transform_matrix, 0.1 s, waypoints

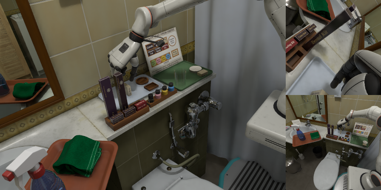R 680 339 79, 25 -10 -96, 18 98 -5, 22, tips 21 36 176, 22 97 178, 9 62 105, -14 57 94, -30 55 85. Base. Camera -34 878 577, 63 -55 -55, -71 -69 -12
matrix: -0.953 0.177 0.246 0.680 0.158 0.983 -0.097 0.339 -0.259 -0.053 -0.964 0.079; gripper: 0.022; thumb: 0.021 0.036 0.176; index: 0.022 0.097 0.178; middle: 0.009 0.062 0.105; ring: -0.014 0.057 0.094; little: -0.030 0.055 0.085
base: 0.000 0.000 0.000

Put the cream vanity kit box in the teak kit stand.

matrix: -0.926 0.191 0.325 0.676 0.156 0.979 -0.132 0.339 -0.343 -0.071 -0.936 0.081; gripper: 0.023; index: 0.021 0.097 0.178; middle: 0.009 0.062 0.106
